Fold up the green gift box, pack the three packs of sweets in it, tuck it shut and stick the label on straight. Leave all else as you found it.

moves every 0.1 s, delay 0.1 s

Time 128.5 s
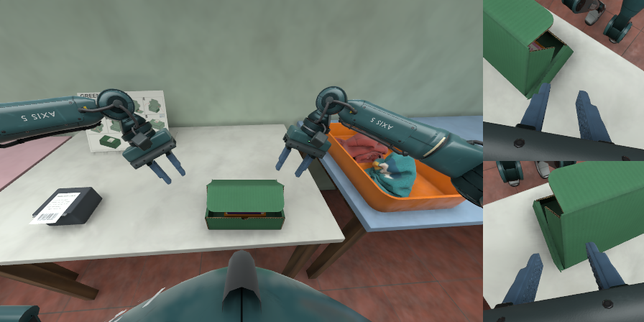C541 R532585335467593482406466498059e603548295 L450583326539591488414531459034e378527277 E500541

R483492495507470500500
R482494494506471499508
R482497492506471499500
R482499492507470499507
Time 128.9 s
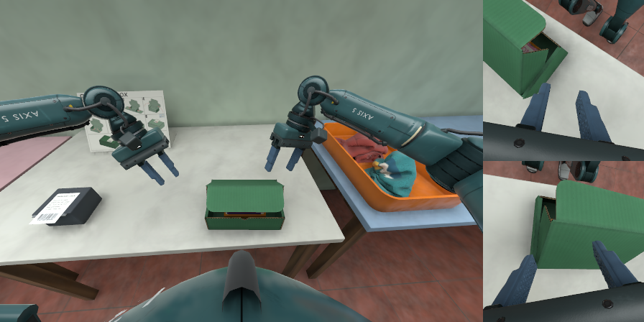C541 R525582333477595478417469454075e594546301 L449583326539591488414531459034e378527277 E500541

R483501492507470499500
R483501492506470499506
R484503492506471499500
R484504493507471499500
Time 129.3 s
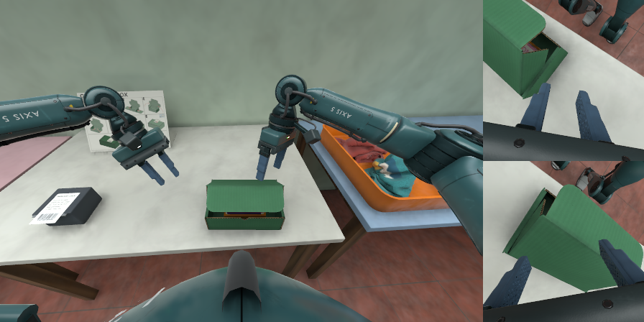C541 R517582330488597480446477419088e586545305 L450583326539591487414531459034e378527277 E500541

R484506493506470499500
R484508494506471499500e485493506
R488514496505476499500e490491504
R494517498504483500500e494498502
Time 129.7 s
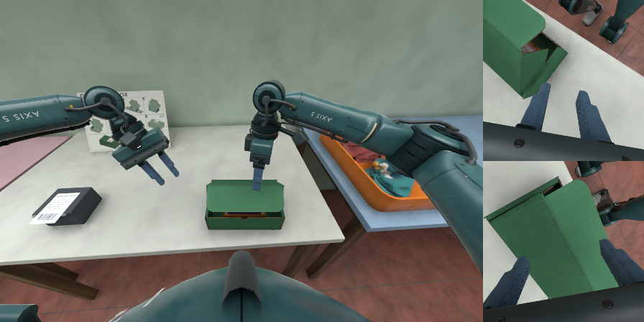C541 R510585327498599486486486402088e580542307 L450583326539591487414531459034e378527277 E500541

R497512499502491500500e499503500
R500505500500497500500e500500500
Re500500500
hold
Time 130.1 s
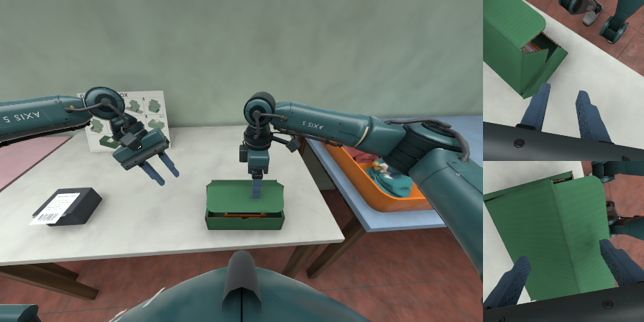C541 R509590326500599488498488401088e580543307 L450583326539591487414531459034e378527277 E500541

hold
hold
hold
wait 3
R500510494504499500490 L491502503504506503500
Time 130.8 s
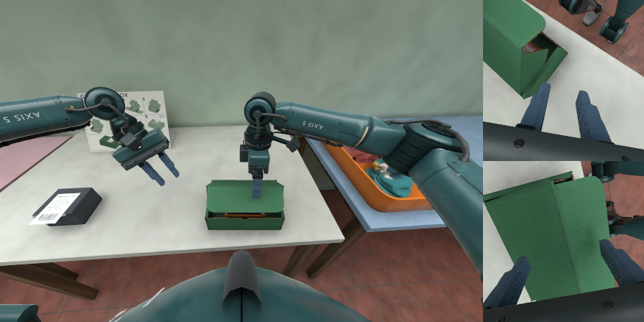C541 R509590327499599488498488401088e580544307 L450583326539591487414531459034e378527277 E500541

R501518489509499500482 L481505507507513506500
R501517492514499500500 L478506508508515507500
R500512498517499500491 L479506508508515507500
R500508501515500500500 L478506508508515507500
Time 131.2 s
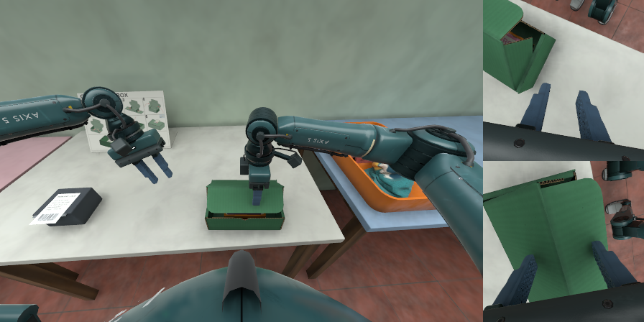C541 R509597324500600507500507400067e583546306 L441586329528596491405526482034e377528277 E500541

R500505502512500500497 L479506508508515506500
R500505502511500500500 L479506508508515507500
R500505501511500500496 L478506508508514507500e497497494
R500506501512500500500 L478505509509514507500e497498494
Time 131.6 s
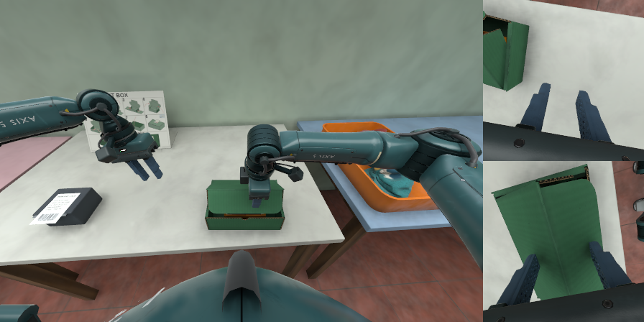C541 R509599324500597525500525403060e585546305 L431588332517599498402517506034e376527275 E500541

R500506502513500500496 L479505509509515507500
R500507501514500500500 L479505509508515507500
R500507501515500500492 L479505509508514507500
R500506502516500499500 L479505509508514507500
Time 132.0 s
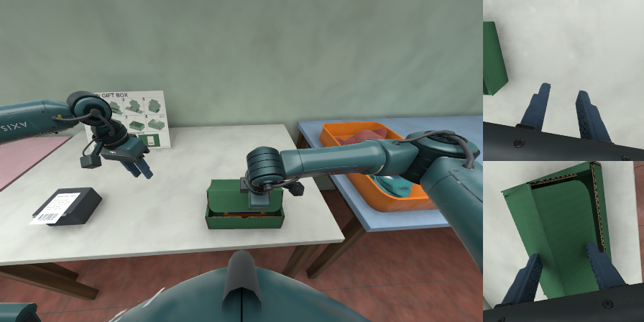C541 R509602324500589545500545411049e585547305 L422590336507599508405504530034e374528271 E500541

R500506502515500499497 L480505509508515507503
R500507500509500500500 L479505509508515507500
R500509497502500500497 L479505509508515507500
R500510496493500500500 L480505510509514506500
